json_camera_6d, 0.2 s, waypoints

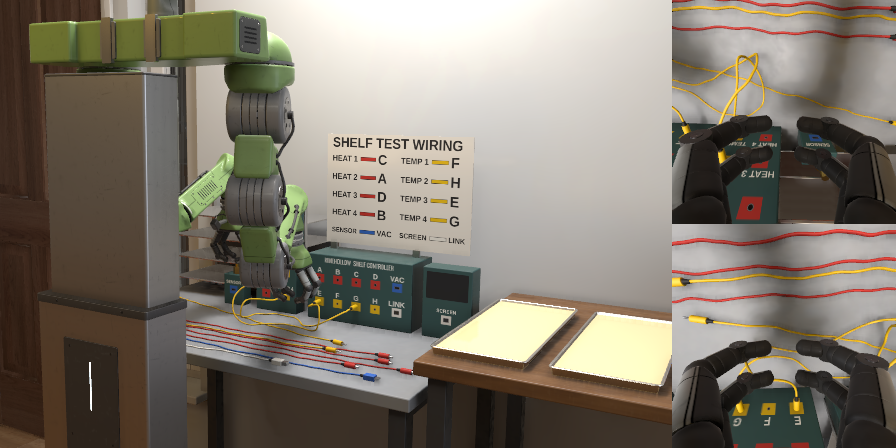R -104 194 1889, 4 97 23, -86 -8 51, 23, tips 18 -20 131, 18 20 131, -18 20 131, -18 -19 131. L -274 103 2044, 4 97 24, -88 -8 47, 24, tips 18 20 131, 18 -20 131, -18 -20 131, -18 20 131. Base. Camera 1351, 1 -99 -14
{"right": {"position": [-0.104, 0.194, 1.889], "rotation": [-0.511, 0.216, -0.832, -0.859, -0.081, 0.506], "gripper": 0.023, "thumb": [0.018, -0.020, 0.131], "index": [0.018, 0.020, 0.131], "middle": [-0.018, 0.020, 0.131], "ring": [-0.018, -0.019, 0.131]}, "left": {"position": [-0.274, 0.103, 2.044], "rotation": [-0.477, 0.226, -0.849, -0.878, -0.079, 0.472], "gripper": 0.024, "thumb": [0.018, 0.020, 0.131], "index": [0.018, -0.020, 0.131], "middle": [-0.018, -0.020, 0.131], "ring": [-0.018, 0.020, 0.131]}, "base": [0.000, 0.000, 0.000]}

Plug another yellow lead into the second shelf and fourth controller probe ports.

{"right": {"position": [-0.108, 0.191, 1.880], "rotation": [-0.510, 0.228, -0.830, -0.859, -0.081, 0.505], "gripper": 0.024, "thumb": [0.018, -0.020, 0.131], "index": [0.018, 0.020, 0.131], "middle": [-0.018, 0.019, 0.131], "ring": [-0.018, -0.019, 0.131]}, "left": {"position": [-0.278, 0.098, 2.034], "rotation": [-0.477, 0.238, -0.846, -0.878, -0.079, 0.472], "gripper": 0.023, "thumb": [0.018, 0.019, 0.130], "index": [0.018, -0.019, 0.131], "middle": [-0.018, -0.019, 0.131], "ring": [-0.018, 0.020, 0.131]}, "base": [0.001, 0.000, -0.001]}
